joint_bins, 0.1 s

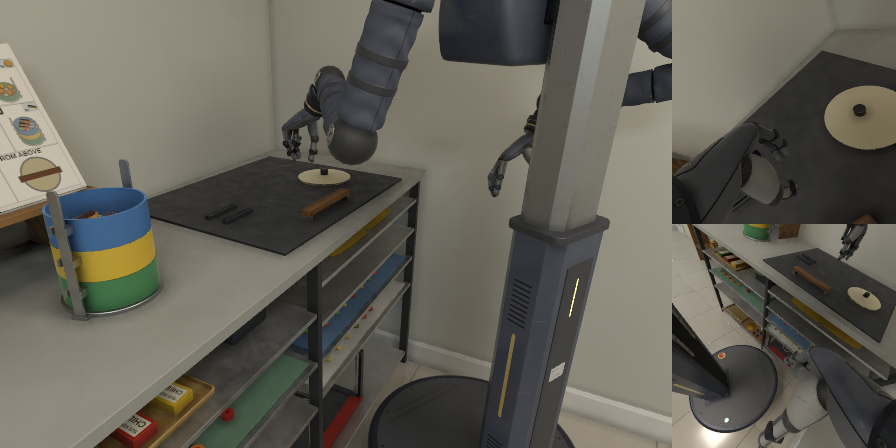R joints -52 30 1 130 49 -63 -34, 118 -201 879, -38 7 -92, 63 74 -21, 96, tips 15 -12 123, 21 106 124, 4 106 125, -13 107 122, -28 104 102. L joints 10 13 -23 103 -9 -83 45, 517 187 927, -4 -1 -100, -93 -37 4, 34, tips 15 -22 124, 24 -71 125, 6 -71 125, -9 -41 66, -21 -39 60. Torso joints 868. Base. Camera -576 800 1253, 77 -51 -39, -55 -84 0

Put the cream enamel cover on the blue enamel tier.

128 128 128 129 128 128 128 255 128 128 128 128 128 128 128 128 128 128 128 128 128 128 128 142 128 112 112 132 132 139 90 128 128 128 128 128 128 128 128 128 128 128 128 128 128 128 127 128 128 128
